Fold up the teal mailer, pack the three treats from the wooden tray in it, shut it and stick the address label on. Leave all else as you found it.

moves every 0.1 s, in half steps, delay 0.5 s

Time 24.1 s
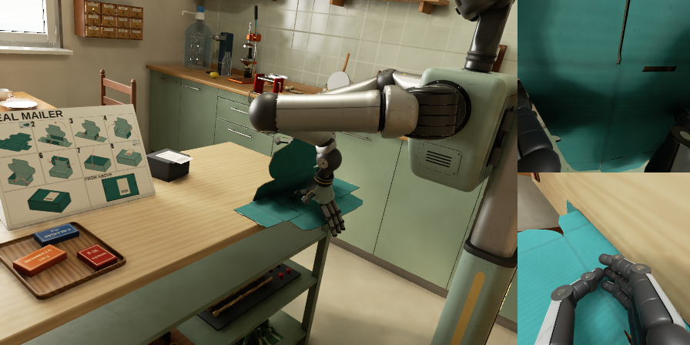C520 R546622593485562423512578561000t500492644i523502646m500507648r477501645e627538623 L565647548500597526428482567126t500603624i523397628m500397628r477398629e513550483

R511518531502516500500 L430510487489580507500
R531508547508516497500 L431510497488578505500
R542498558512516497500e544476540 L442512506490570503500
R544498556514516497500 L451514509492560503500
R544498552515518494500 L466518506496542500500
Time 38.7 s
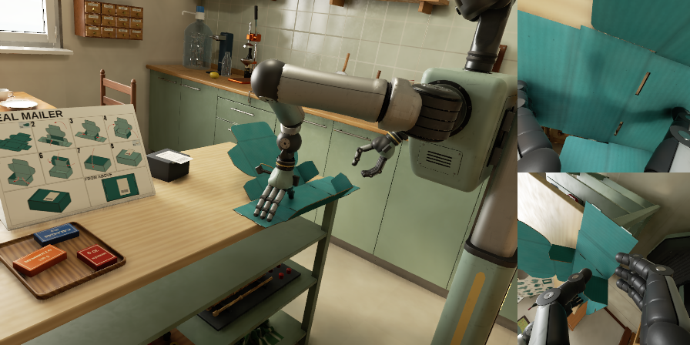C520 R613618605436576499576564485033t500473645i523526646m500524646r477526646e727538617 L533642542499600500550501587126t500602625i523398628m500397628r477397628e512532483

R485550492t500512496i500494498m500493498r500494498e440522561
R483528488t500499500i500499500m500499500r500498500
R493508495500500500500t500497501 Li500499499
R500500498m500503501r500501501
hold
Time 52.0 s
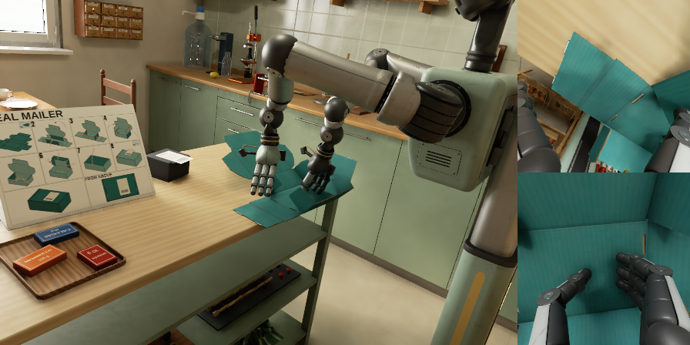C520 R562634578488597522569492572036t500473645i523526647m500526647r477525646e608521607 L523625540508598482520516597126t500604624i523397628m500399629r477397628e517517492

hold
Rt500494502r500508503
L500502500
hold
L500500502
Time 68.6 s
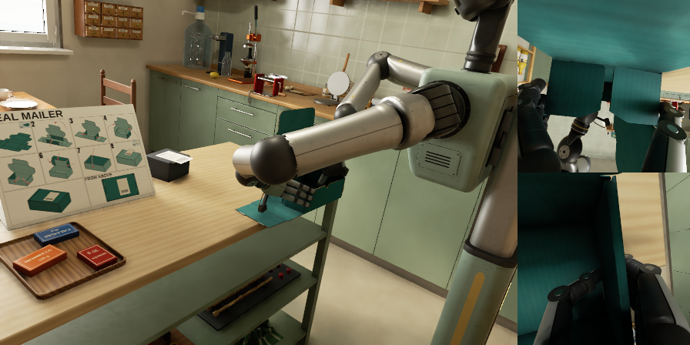C520 R578635591493592538570477568004t500491642i523513646m500513646r477512646e612523611 L541627551560544567424505565126t500589637i523414639m500413638r477413638e517562433

Rt500500499i500500499m500501500r500500499
Rt500499500i500501500r500501500
hold
Rt500499500i500501500m500501500r500501500
Rt500498500i500501500m500501500r500501500
Rm500501500
Rt500499500i500499500m500500499r500500499
Rt500496501i500503500m500503500r500503500
Rt500495501m500503500r500503500
Rt500495500
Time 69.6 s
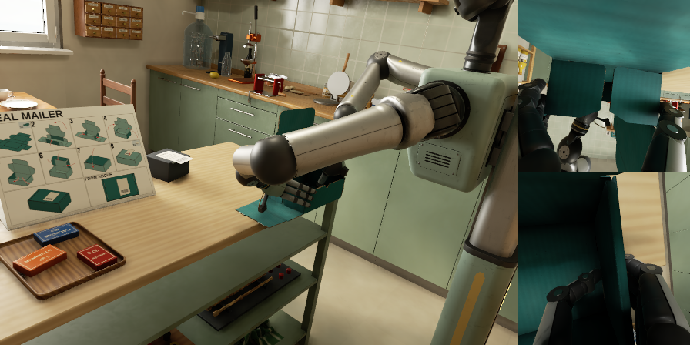C520 R578635591493592538570477568008t500489642i523515646m500515646r477514646e612523611 L541627551560544567424505565126t500589637i523414639m500413638r477413638e517562433

hold
Rt500496501
Rt500497501
R506494501494498505500t500493502i500502500m500502500r500502500
R508482501485494514500t500490503
R510468501478492520500t500492503i500502500r500502500
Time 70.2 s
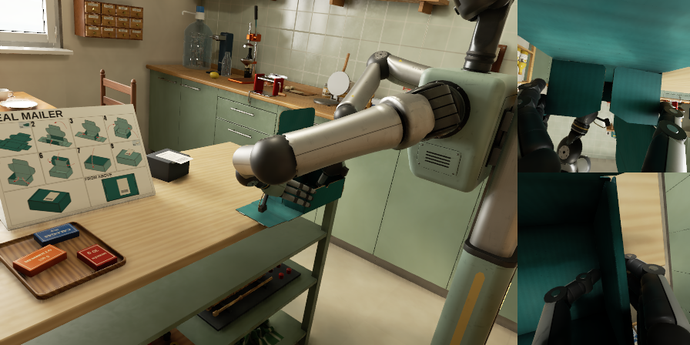C520 R578635591494592538570477568014t500486642i523518647m500518646r477518646e612523611 L541627551560544567424505565126t500589637i523414639m500413638r477413638e517562433

R510458501476492521500t500497502m500501500r500502500
R508466501484494516500
R504484500
hold
R500500498498500500500
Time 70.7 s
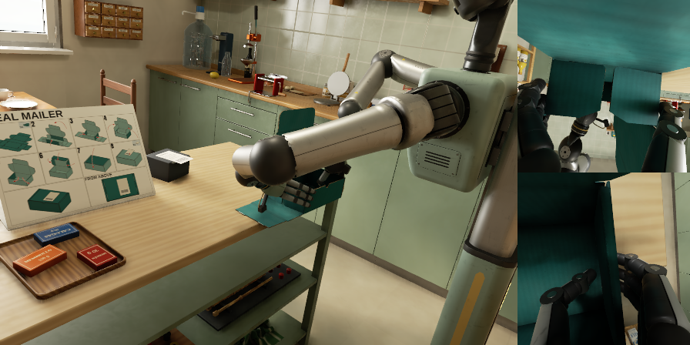C520 R578634591489594533570483570022t500480643i523520647m500519646r477519646e617522615 L541627551560544567424505565126t500589637i523414639m500413638r477413638e517562433

Rt500503500i500498500m500498500r500497500
Rt500504499m500499500r500499500
Rt500501500
R504498500t500502500
Rt500505498i500497499m500498499r500497499
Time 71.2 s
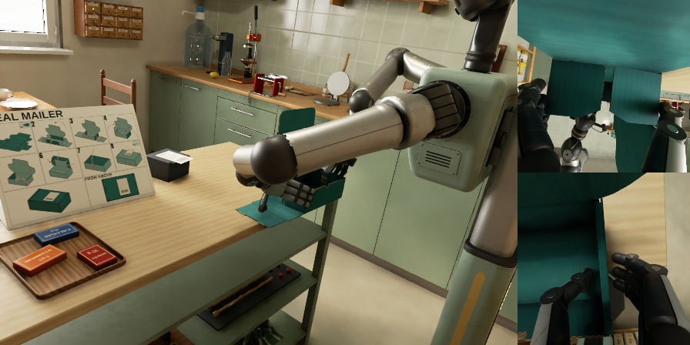C520 R579627590477595521567499574026t500477645i523521647m500520646r477521646e632518624 L541627551560544567424505565126t500589637i523414639m500413638r477413638e517562433

Rt500501500i500498500m500499500r500499500
Rt500502500i500497500m500496500r500496500
Rt500502500i500499500m500499500r500499500
Rt500509497i500496498m500496499r500496499
Rt500501501i500499501m500499501r500499501
Rt500501500i500499500m500499500r500499500
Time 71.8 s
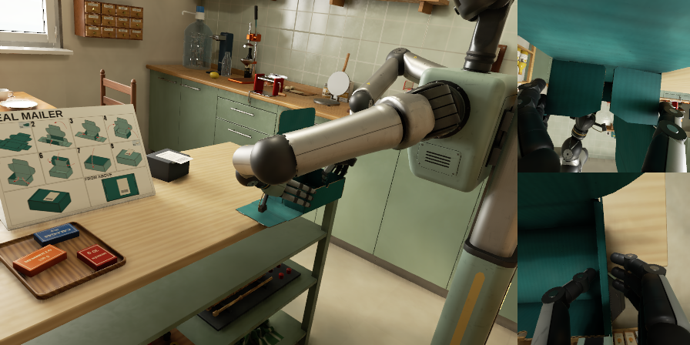C520 R579627590477595521567500574021t500481644i523518646m500519646r477519646e633519625 L541627551560544567424505565126t500589637i523414639m500413638r477413638e517562433

Rt500505498i500496499m500497499r500497499
Rt500501501i500498500m500498500r500498500
R502498502t500499500i500500501m500500501r500500501
Rt500503499i500498500m500499500r500499500
Rt500510496i500494498m500494498r500494498
R504500500t500512495i500493497r500493497
Rm500494498r500494498
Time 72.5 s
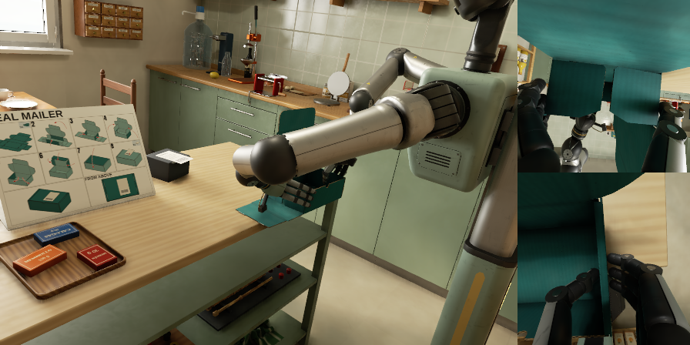C520 R579627591477595521567500574010t500487643i523513646m500514645r477514646e633519625 L541627551560544567424505565126t500589637i523414639m500413638r477413638e517562433

Rt500510496i500493498
Ri500494498
R502498500
R502498500502500500500
R502502500504500498500
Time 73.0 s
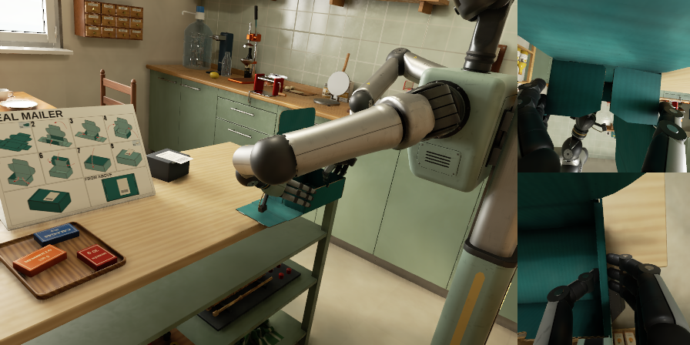C520 R579627591477595521568500574005t500489643i523512646m500512645r477512645e633519625 L541627551560544567424505565126t500589637i523414639m500413638r477413638e517562433

R502506498506502495500
R500508498505504493500
R500510498505504493500
R502514498507502493500
R502516500507502493500
R502518500505504493500
R502518500505504493500i500492497m500494498r500494498
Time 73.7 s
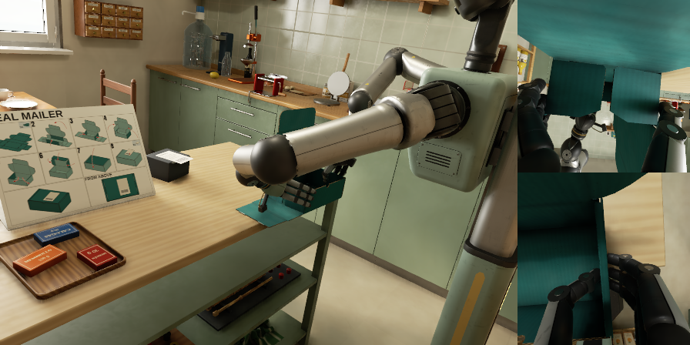C520 R579628591480595524568496573005t500490643i523512646m500512645r477512645e630518623 L541627551560544567424505565126t500589637i523414639m500413638r477413638e517562433

R502518500505502493500
R502516500507502493500
R502518500507502493500
R502520500505502493500
R502520500506504495500e474508479
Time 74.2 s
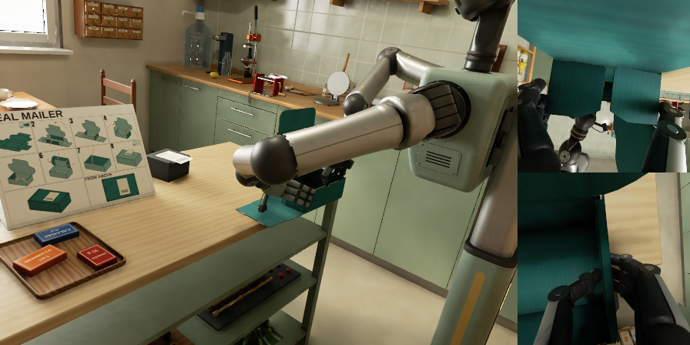C520 R579629591486594530570488570004t500490642i523512646m500512645r477512645e622519619 L541627551560544567424505565126t500589637i523414639m500413638r477413638e517562434

R502518500504504496500e473498475
R504518500e480496478
R504520500500500498500t500507498m500492498r500493498e489500489
R504518502e493508495
R504516502e496510498
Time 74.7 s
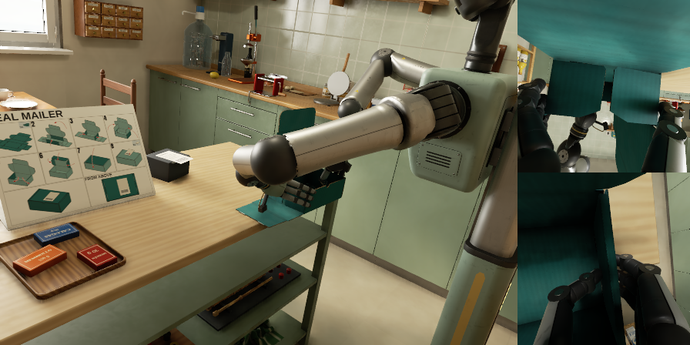C520 R579632590492593537571479568004t500491642i523513646m500513646r477512645e615521613 L541627551560544567424505565126t500589637i523414639m500413638r477413638e517562434

R504518500
R504520500
R504518502
R504516502
hold
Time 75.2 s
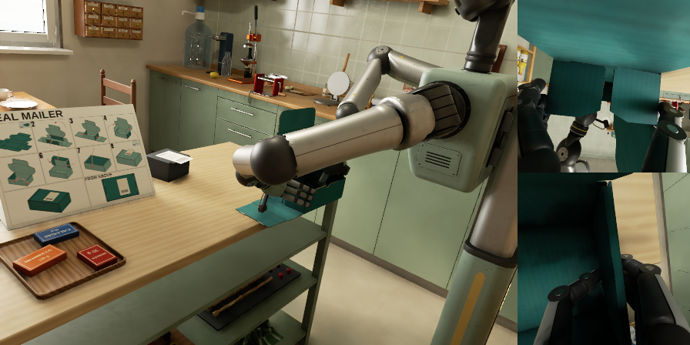C520 R579634590494592539571477567004t500491642i523513646m500513646r477513646e611519609 L541627551560544567424505565126t500589637i523414639m500413638r477413638e517562433

hold
Rt500508497i500493498m500494498r500494498
hold
hold
R504508502496498502500
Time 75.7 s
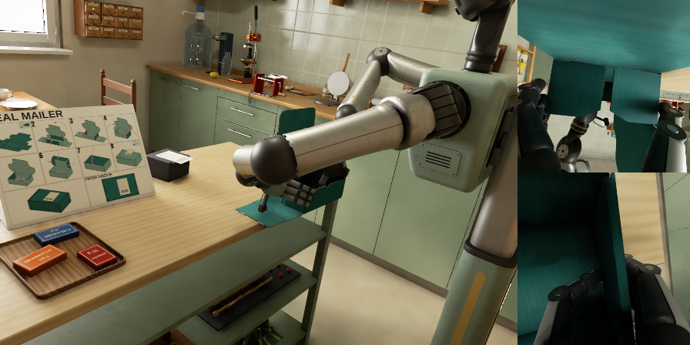C520 R579635590494592539571477567004t500491642i523513646m500513646r477513646e610520609 L541627551560544567424505565126t500589637i523414639m500413638r477413638e517562433

R506504501493498507500t500506498i500494498m500495498r500495498
R506500501489498509500t500502499i500498499m500498499r500498499
R506496501489496509500t500500499i500501500m500501500r500501500
R506492501491496507500t500499500
R504490500491496509500t500501500
R502488498491496509500t500501500
R504484500491496507500t500499500i500501500m500501500r500501500
R504474500492498505500t500496500i500505500m500505500r500505500
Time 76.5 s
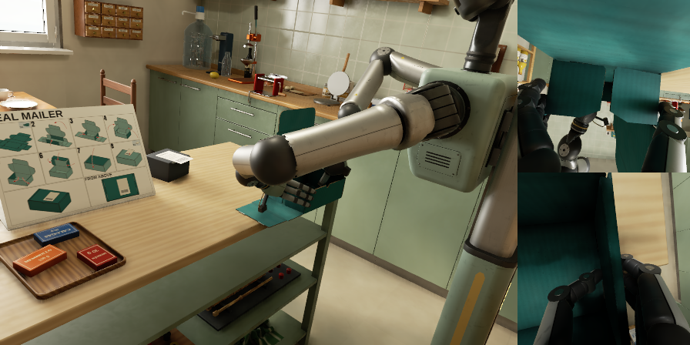C520 R579635590489594533571484569005t500490642i523513646m500513646r477513646e614519612 L541627551560544567424505565126t500589637i523414639m500413638r477413638e517562433

R504464500492498501500t500496499
R504448502492498497500r500503500
R504434502489500495500t500495501
R504428502487500495500t500494502e545454509
R502432502488498499500t500495503i500498500m500498500r500499500e552460513
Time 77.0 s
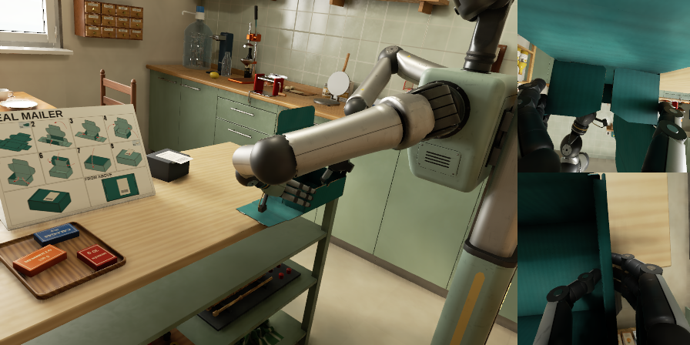C520 R579632591482595525569494572009t500489642i523516647m500516647r477516646e624518619 L541627551560544567424505565126t500589637i523414639m500413638r477413638e517562433

R492450505480492518500t500497502i500499500m500499500r500500501e590492535
R485468508470486537500t500503500i500497499m500497499r500498500
R481480514467486546500t500501501i500497500m500498500r500498500
R481488514469486546500t500503501i500496500m500496500r500495500
R489508507481490530500t500503500i500498500m500498500r500497500
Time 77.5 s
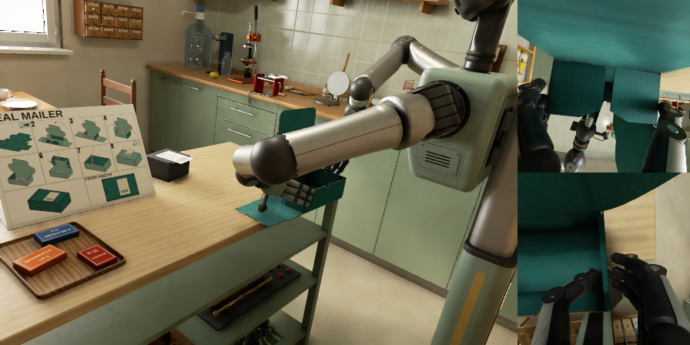C520 R580616590484597516568499573020t500482643i523520647m500520647r477519646e634508623 L541627551560544567424505565126t500589637i523414639m500413638r477413638e517562433

R496524502491496513500t500501500m500500501r500499500
R498524498t500501500m500500501r500499500
R498516498t500506498i500497499m500497499r500497499
R502510498t500501500i500499500m500498499r500499500
R504510500t500502499m500498499
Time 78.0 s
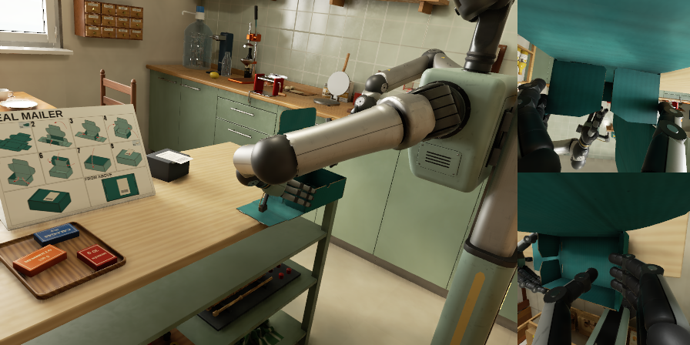C520 R574609593452587489553539576016t500482645i523516646m500516646r477516647e666516634 L541627551560544567424505565126t500589637i523414639m500414639r477413638e517562433

R504512500t500498501m500500501r500503502
R504514498r500505503
R502516496r500507503
R502516496r500510504
R504516496m500501500r500512505 Lm500500501
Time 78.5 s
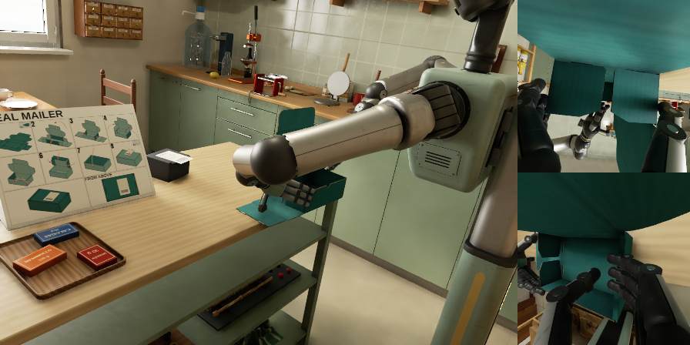C520 R574614593450586487551541575010t500486644i523514646m500514646r477511645e670522635 L541627551560544567424505565126t500589637i523414639m500414639r477413638e517562433

R504514496r500514505
R504500496r500516506e498496500
R504484496r500517506e500488498 Lm500501500
R504470498r500516505e506484497
R504466500r500511503e510482497 Lt500500499i500499500m500499499r500499500
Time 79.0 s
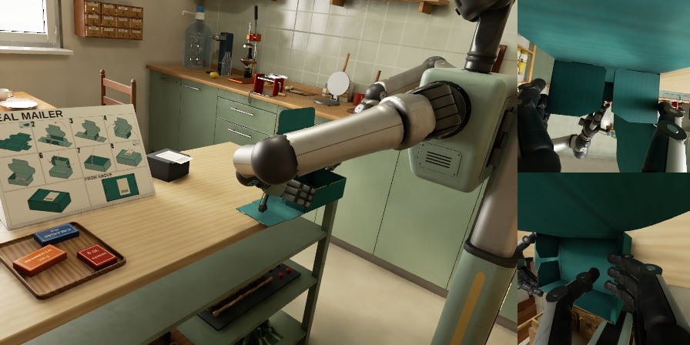C520 R574615593450586487551541575011t500485645i523514646m500513647r477506643e670522635 L541627551560544567424505565126t500589637i523414639m500414639r477413638e517562433

R502476500r500498499 Lt500501499i500499499
R502490498r500492497
Rr500491497 Lm500499499
Li500499500
hold
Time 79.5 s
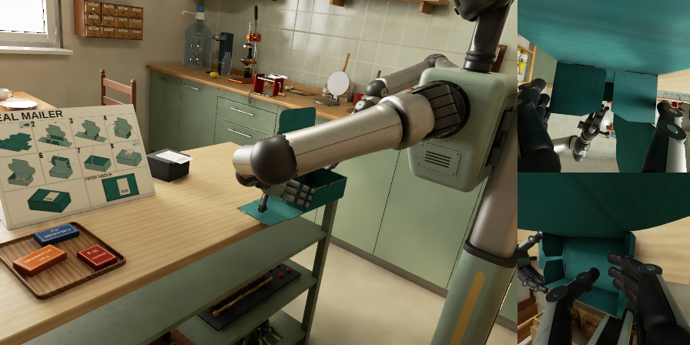C520 R574610593450586486551541575012t500485645i523514646m500514647r477522649e671520635 L541627551560544567424505565126t500589637i523413639m500414639r477413638e517562433

hold
R504500500 L504498500
hold
hold
R502498500 L502498500
hold
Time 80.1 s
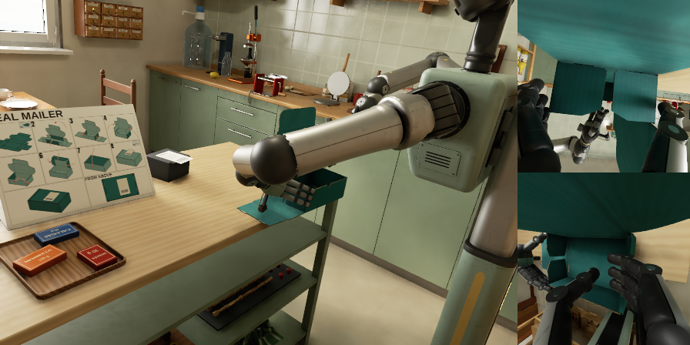C520 R574608592450586486551542575012t500485645i523514646m500514647r477515647e671518634 L541627551560544567424505565126t500589636i523412638m500412638r477412638e517562433

hold
L504496500
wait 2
R501500492495516492500t500499500i500501500m500501500r500501500 Lr500500499
R498502482490536481500t500498500i500502500m500502500 L500498498t500502499i500499499m500498499r500499499
R495502474487552471500t500494500i500505500m500505500r500505500 L491496487t500505496i500495496m500495496r500495496
R493504471484564463500t500498500i500501500m500502500r500501500 L477492472t500505496m500494496r500494496
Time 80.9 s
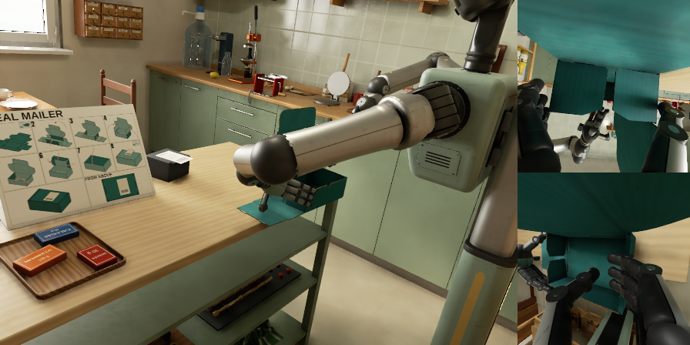C520 R574609593450586486551542575012t500485645i523514646m500514647r477515647e672518634 L542627551560544567424505565126t500589636i523412638m500412638r477412638e517562433

R493504469482570462500t500496500i500504500m500504500r500504500e392470467 L461486450i500496497
R492506467480574462500t500494500i500506500m500506500r500506500 L446480429
R491512471476574466500 L445482417
R488520477473572475500 L455488420t500498501i500502501m500502501r500501500
R484526484470574483500m500501500 L476492448498500504500t500499501i500501500m500501500r500500499
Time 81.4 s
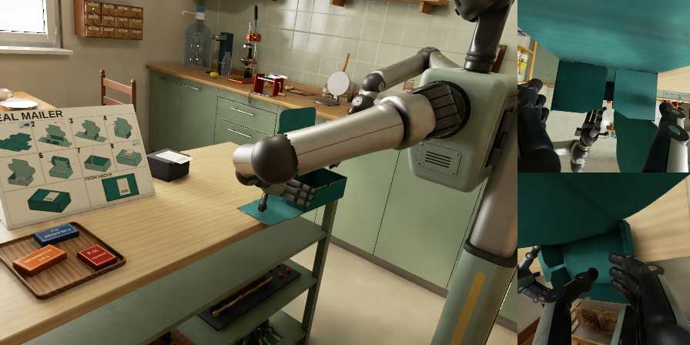C520 R574609590459591491572538558016t500483645i523516646m500516647r477516647e661515633 L541626550560544567424505565126t500591635i523411637m500411637r477411637e517562433

R480532486465576492500 L496492478499502510500t500495503i500502501m500502501r500502501
R479536488465576496500e514556517 L505492491498504516500t500498502i500502502m500502502r500503502
R481542488467570495500 L505492491498504520500t500496503i500505504m500505504r500505504
R487560487478548498500 L505490489498502522500m500505504
R491578491488524499500 L505490487498502522500t500496503i500505504m500506504r500504503
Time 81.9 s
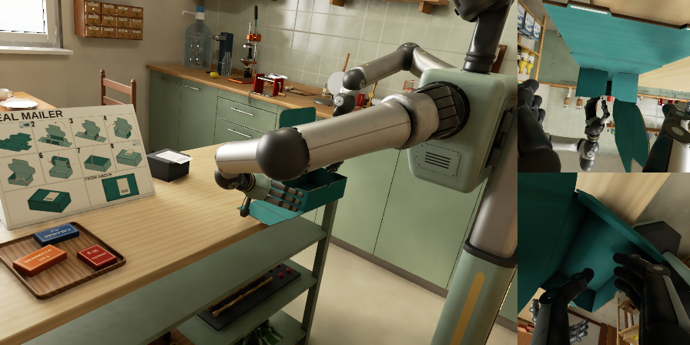C520 R570613581485598488598513485029t500476645i523523646m500523647r477523647e640513627 L527623530559544567424505564126t500593633i523408634m500407634r477407634e520555421

R495572494496508500500 L503490490496504523500t500496503i500505504m500506504r500505504
R500552498 L503492490496504523500t500496503i500505504m500505504r500505504
R502526500 L505492489498502522500t500496503i500506504m500505503r500505503
Ri500500502 L505492489498502522500t500496503i500506503m500505503r500506504
Ri500501503 L503492492496504523500t500495503i500506503m500506503r500506503
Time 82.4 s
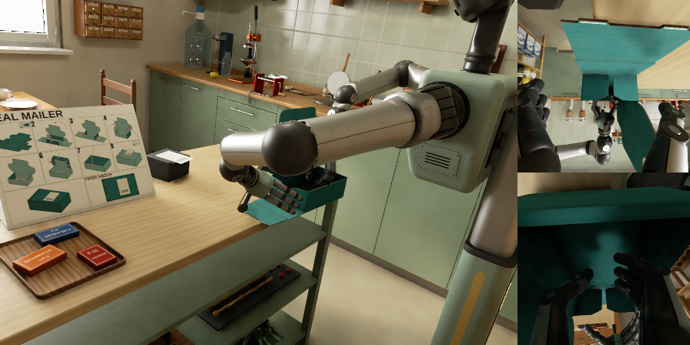C520 R565627578478594472574497433030t500475645i523523646m500523647r477523647e642529630 L527621528553555565425493566126t500590636i523413638m500412638r477412638e521551416

R504516504500500502500i500502504 L503492492496504523500t500494503i500506503m500505503r500505503
Ri500502505 L503492492498502522500t500495503i500505503m500504503r500506503
L503490492498502522500t500495503i500504502m500504502
Ri500503505 L505490491496504523500t500494503i500505501m500506502r500505502
L505492491496504523500i500505500m500506501r500504501
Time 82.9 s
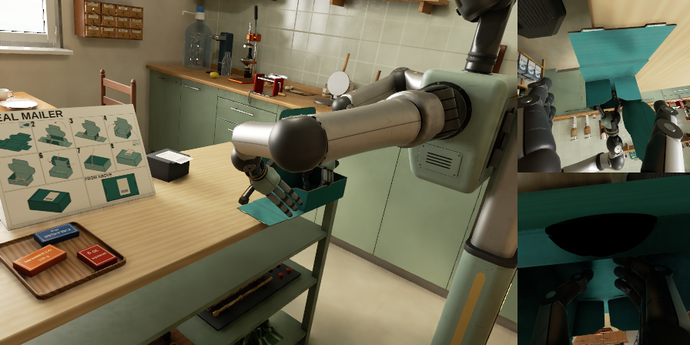C520 R564634577478593472572496431030t500475645i523522644m500523647r477523647e639536630 L527619524542566563430479568126t500584640i523420644m500420643r477419643e523547412

Ri500504505 L503494490498502522500i500505500m500505500r500505500
Ri500504505 L503492490498502520500t500496501i500504500m500504500r500505500
Ri500504505 L505492491496502521500t500493500i500504500m500504500r500504500
Ri500505505 L505492491496502523500t500496500i500504500m500504500r500505500
L503492492498504522500t500496500i500504500m500504500r500505500
